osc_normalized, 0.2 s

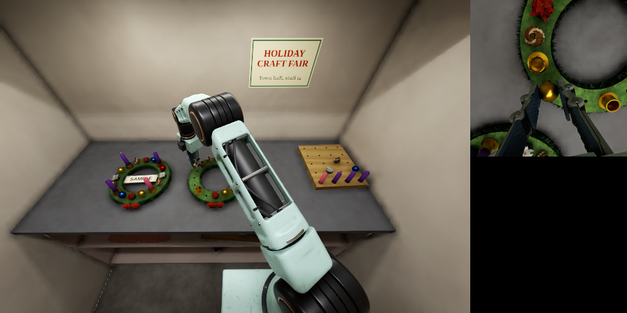R 574 330 84, -1 0 -100, -69 -72 1, 30. Base. Camera 1 135 726, 70 0 -72, -1 -100 0

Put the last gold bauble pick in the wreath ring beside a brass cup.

[-0.001, 0.000, -0.067, 0.000, 0.000, 0.000, 0.67, 0.000, 0.000, 0.000]
